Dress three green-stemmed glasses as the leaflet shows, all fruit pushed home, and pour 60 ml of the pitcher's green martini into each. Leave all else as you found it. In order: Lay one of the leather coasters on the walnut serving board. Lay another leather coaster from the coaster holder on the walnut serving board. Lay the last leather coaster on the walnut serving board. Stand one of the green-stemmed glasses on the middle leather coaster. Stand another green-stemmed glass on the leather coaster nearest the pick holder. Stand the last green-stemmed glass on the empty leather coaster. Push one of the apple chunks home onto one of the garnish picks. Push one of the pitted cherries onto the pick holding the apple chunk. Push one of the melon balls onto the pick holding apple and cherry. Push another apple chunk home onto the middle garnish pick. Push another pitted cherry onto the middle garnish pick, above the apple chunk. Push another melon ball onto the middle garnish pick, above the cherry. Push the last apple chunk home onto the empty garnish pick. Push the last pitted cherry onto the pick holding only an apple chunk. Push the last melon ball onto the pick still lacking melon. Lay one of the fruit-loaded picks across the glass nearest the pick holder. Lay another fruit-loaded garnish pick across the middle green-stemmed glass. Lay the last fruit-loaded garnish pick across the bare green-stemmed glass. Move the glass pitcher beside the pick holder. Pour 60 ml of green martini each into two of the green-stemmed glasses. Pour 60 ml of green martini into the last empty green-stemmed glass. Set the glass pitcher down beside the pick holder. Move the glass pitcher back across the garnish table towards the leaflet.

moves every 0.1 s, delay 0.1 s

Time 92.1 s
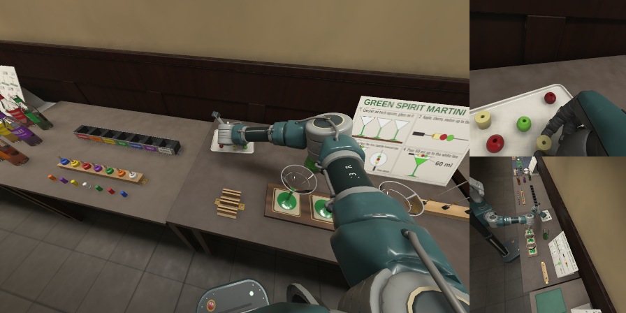C549 R501642394475591534579500561006t516532624i516562625m506544571r490540563l479539557e558567321 E487549

Rm500500497l500500498
Rm500500497r500500497l500500498
R500492499
R500479499t501511497m500500497r500501497l500501498
R507468495500501500500
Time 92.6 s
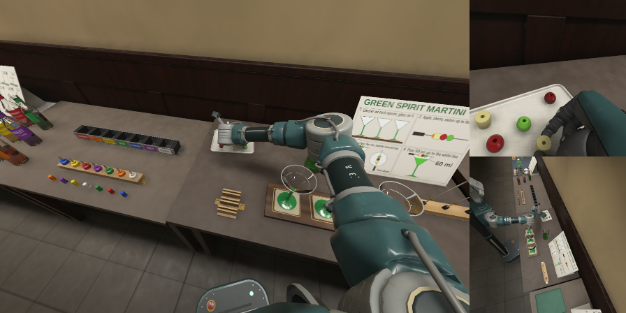C549 R501641394475591533579500561006t516532624i516562625m506544567r491540559l479540554e558566321 E487549

R520466488500502500500m500500497l500501498
R533467482500503500500r499501499e537480491
R541471477500505500500e543480486
R545473474500505500500e543483483
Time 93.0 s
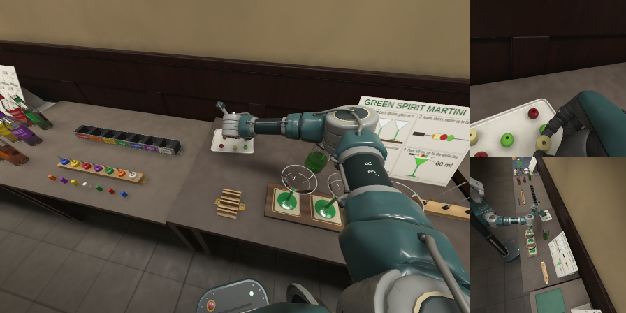C549 R509628390475591534581500559006t516532624i516562625m506544564r490541557l479541551e569559319 E487549

R546474474500505500500m500501499r500502499e544485479
R547474474499505500500
R547474474499505500500
R547474474500505500500
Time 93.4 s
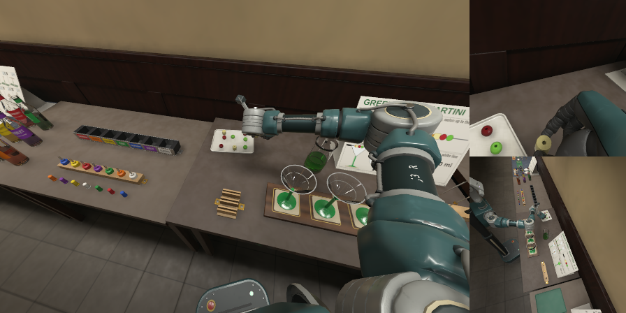C549 R527617380478590536585500553006t516532624i516562625m506545563r490543556l478541551e587553311 E487549

R546473474500505500500
R546474474500506500500
R546474474500505499500
R547474474499505499500
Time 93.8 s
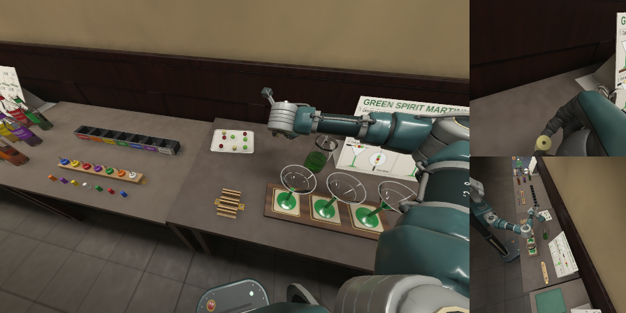C549 R547607370480590538589500547006t516532624i516562625m506545563r490543556l478541551e603550297 E487549

R547475474499505500500
R547477474500505500500
R547480473500505500500
R548482473500506500500
